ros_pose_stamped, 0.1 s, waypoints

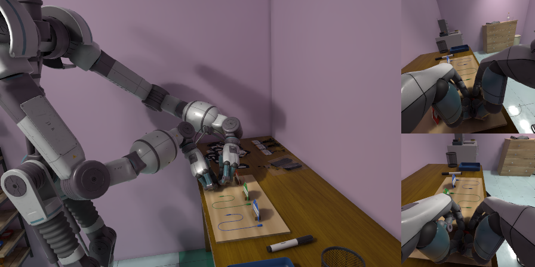R 581 70 10, 49 11 -87, -2 -99 -14, 6, tips 25 39 134, 26 77 135, 8 54 92. L 603 70 15, -35 -22 -91, -28 95 -11, 0, tips 23 -48 134, 28 -66 137, 9 -56 79. Base. Camera 622 -949 535, -8 96 -28, 99 6 -8
right_pose: {position: {x: 0.5810, y: 0.0702, z: 0.0101}, orientation: {x: -0.966, y: 0.027, z: -0.250, w: 0.064}}
right_gripper: {position: 0.0058}
right_thumb: {thumb_x: 0.0245, thumb_y: 0.0394, thumb_z: 0.1335}
right_index: {index_x: 0.0265, index_y: 0.0773, index_z: 0.1354}
right_middle: {middle_x: 0.0083, middle_y: 0.0538, middle_z: 0.0924}
left_pose: {position: {x: 0.6035, y: 0.0705, z: 0.0145}, orientation: {x: 0.130, y: -0.969, z: 0.085, w: 0.194}}
left_gripper: {position: 0.0000}
left_thumb: {thumb_x: 0.0233, thumb_y: -0.0477, thumb_z: 0.1343}
left_index: {index_x: 0.0275, index_y: -0.0656, index_z: 0.1366}
left_middle: {middle_x: 0.0086, middle_y: -0.0559, middle_z: 0.0791}
base: {forward: 0.0000, left: 0.0000, turn_left: 0.000}

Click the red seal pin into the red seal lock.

right_pose: {position: {x: 0.5828, y: 0.0695, z: 0.0098}, orientation: {x: -0.968, y: 0.027, z: -0.243, w: 0.061}}
right_gripper: {position: 0.0065}
right_thumb: {thumb_x: 0.0246, thumb_y: 0.0386, thumb_z: 0.1335}
right_index: {index_x: 0.0262, index_y: 0.0774, index_z: 0.1352}
right_middle: {middle_x: 0.0085, middle_y: 0.0542, middle_z: 0.0915}
left_pose: {position: {x: 0.6040, y: 0.0701, z: 0.0139}, orientation: {x: 0.126, y: -0.969, z: 0.085, w: 0.194}}
left_thumb: {thumb_x: 0.0278, thumb_y: -0.0705, thumb_z: 0.1201}
left_index: {index_x: 0.0331, index_y: -0.0446, index_z: 0.1198}
left_middle: {middle_x: 0.0086, middle_y: -0.0560, middle_z: 0.0790}
base: {forward: -0.0001, left: -0.0003, turn_left: 0.000}
